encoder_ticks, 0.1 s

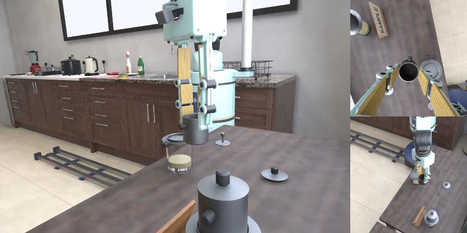R joints -28 50 81 0 48 50, 845 429 162, 2 1 -100, -38 -93 -2, 56. Torso joints 157. Camera 1292 713 288, -77 -59 -23, -60 80 -4
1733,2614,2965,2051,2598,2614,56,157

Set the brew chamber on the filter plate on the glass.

1751,2584,3016,2047,2595,2479,51,157
